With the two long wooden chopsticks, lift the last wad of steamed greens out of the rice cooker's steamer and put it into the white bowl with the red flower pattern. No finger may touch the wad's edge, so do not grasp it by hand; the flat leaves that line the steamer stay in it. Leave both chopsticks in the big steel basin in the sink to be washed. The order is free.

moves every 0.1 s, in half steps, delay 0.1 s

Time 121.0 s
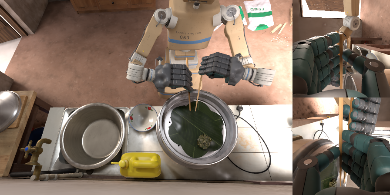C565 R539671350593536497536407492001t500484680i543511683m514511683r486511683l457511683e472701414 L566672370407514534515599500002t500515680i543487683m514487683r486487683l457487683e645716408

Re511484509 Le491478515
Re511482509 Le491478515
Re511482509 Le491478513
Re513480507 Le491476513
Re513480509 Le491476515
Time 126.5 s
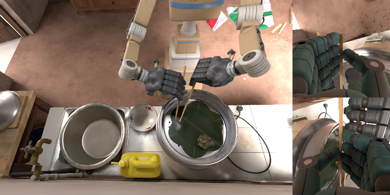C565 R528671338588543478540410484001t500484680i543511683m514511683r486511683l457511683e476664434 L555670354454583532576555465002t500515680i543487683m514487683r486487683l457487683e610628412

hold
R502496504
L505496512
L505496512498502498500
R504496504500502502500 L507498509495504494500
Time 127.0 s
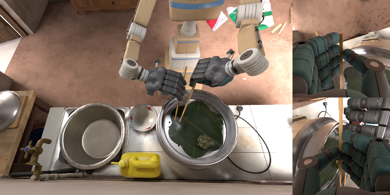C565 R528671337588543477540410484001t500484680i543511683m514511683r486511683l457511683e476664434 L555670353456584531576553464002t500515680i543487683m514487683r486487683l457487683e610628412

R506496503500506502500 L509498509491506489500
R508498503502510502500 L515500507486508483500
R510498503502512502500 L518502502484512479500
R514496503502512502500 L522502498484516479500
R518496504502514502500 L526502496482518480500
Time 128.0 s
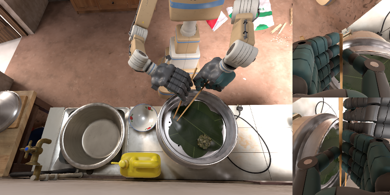C565 R536671337578547459538412471001t500484680i543511683m514511683r486511683l457511683e479676442 L567672346492599514572516433002t500515680i543487683m514487683r486487683l457487683e604622414

R541494506498522498500 L547488488489526487500
R543492506498522498500 L549486486489524487500
R541494508498520498500 L547488490489522489500
R535492507498516498500 L539490492491518491500
R527496506498512498500 L530492495495514494500
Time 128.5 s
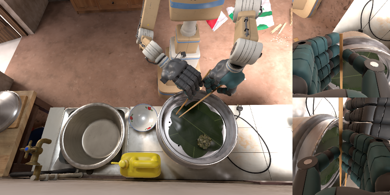C565 R546670338568545443530411465001t500484680i543511683m514511683r486511683l457511683e490685446 L579670339505600504556500417002t500515680i543487683m514487683r486487683l457487683e605622413

R514496503498506498500 L516492503498508496500
R504496504
hold
hold
hold
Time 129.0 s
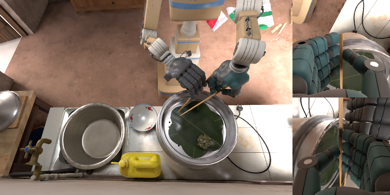C565 R549670338566544440527410465001t500484680i543511683m514511683r486511683l457511683e492686447 L581669338508600502551498414002t500515680i543487683m514487683r486487683l457487683e605620413

hold
R506496501 L507498511
R506496501 L507498513
L507498513
hold
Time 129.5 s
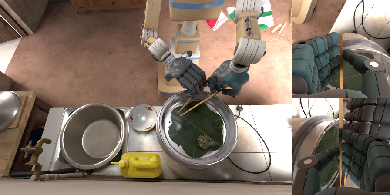C565 R549670338566544440528411465001t500484680i543511683m514511683r486511683l457511683e493686447 L582669338508600502552498414002t500515680i543487683m514487683r486487683l457487683e606622413

R502496504
hold
R510496503500504500500 L511494505498504500500
R524496500498512498500 L523490492494510497500
R538494497498516498500 L538486478489516493500
R545490492496518496500 L548486472485522491500
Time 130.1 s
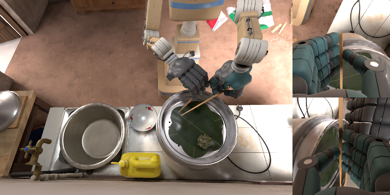C565 R553670337562543435524410464001t500484680i543511683m514511683r486511683l457511683e500689448 L586668334511599498545493411002t500515680i543487683m514487683r486487683l457487683e607620412

R545486484494518497500 L547484464481524490500
R536488479495514494500 L538486458477520490500
R524488472495508494500 L524486456473518488500
R509494469495506494500 L512494455471516489500
R499498470495504494500 L502496456471514491500
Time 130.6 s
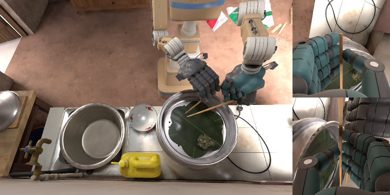C565 R561668330557537426515407465001t500484680i543511683m514511683r486511683l457511683e512689447 L594665320518595474526470408002t500515680i543487683m514487683r486487683l457487683e610627412

R494502474496502496500 L498500458473514490500
R492504481 L495502466477512492500
R493504487498500498500 L494504474482508496500
R493502493 L495502486486506497500
R498498498
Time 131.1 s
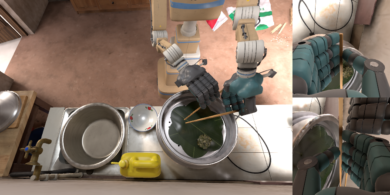C565 R559669324557534425513406467001t500484680i543511683m514511683r486511683l457511683e509688446 L593666309520587455515452413002t500515680i543487683m514487683r486487683l457487683e609634414

hold
hold
hold
L503498506
hold
R500498504
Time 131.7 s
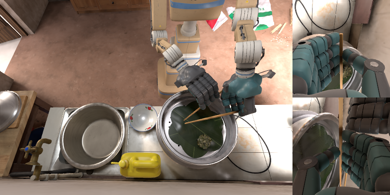C565 R559669324557534425513406467001t500484680i543511683m514511683r486511683l457511683e509687446 L593666309520587454514451414002t500515680i543487683m514487683r486487683l457487683e609635414

hold
hold
hold
R510494499502498496500 L510490495495502492500
R520494496501494492500 L516482482491504485500
R528492495503490488500 L520474472486508479500
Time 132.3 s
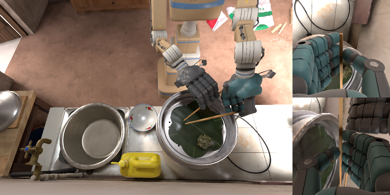C565 R561669323558533426511406467001t500484680i543511683m514511683r486511683l457511683e509687445 L594665308523585452512449415002t500515680i543487683m514487683r486487683l457487683e608633414

R532492493505486486500 L521470468484510475500
R535492493507486485500 L521470464482512474500
R535494491507486485500 L519470464482512474500
R533494491507486485500 L517470464480512474500
R531494489507486487500 L517472464480514474500
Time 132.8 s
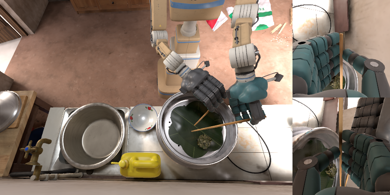C565 R569668320571528436503407463001t500484680i543511683m514511683r486511683l457511683e509681439 L599658296536570438490437423002t500515680i543487683m514487683r486487683l457487683e605629414

R531498487507486487500 L515476466482516474500
R531498487507488487500 L513476469480516476500
R527502486509488487500 L514480473480518476500
R525504484509488487500 L514484475482518476500
R520508482509488489500 L512486475482520476500
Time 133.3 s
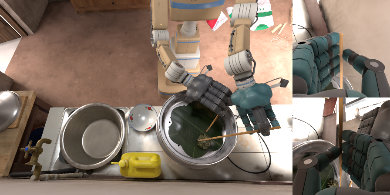C565 R577669316582523448496411455001t500484680i543511683m514511683r486511683l457511683e510672431 L602653284540548422463430438002t500515680i543487683m514487683r486487683l457487683e605630414

R518510482509488489500 L510490479482520476500
R512512483507490491500 L509496485484516479500
R507512487507492493500 L505496491486514483500
R503510494506494495500 L504496500491512489500
R502504498504496496500 L507498505493508493500
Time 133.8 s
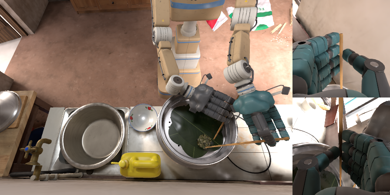C565 R581673310589518458493415448001t500484680i543511683m514511683r486511683l457511683e513657421 L603652275535530411441433455002t500515680i543487683m514487683r486487683l457487683e607635414

R500498504 L507494509495504494500
hold
hold
R499492516
hold
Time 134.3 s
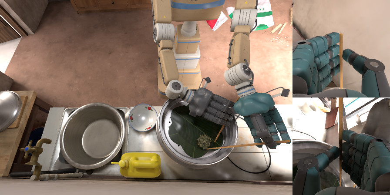C565 R581674308590517459492415447001t500484680i543511683m514511683r486511683l457511683e514653419 L603652274533526409438434458002t500515680i543487683m514487683r486487683l457487683e608636414

hold
hold
hold
R501498514502500502500 L507500513500502500500
R501504512 L511506511
R499504512504500504500 L513510513502502502500
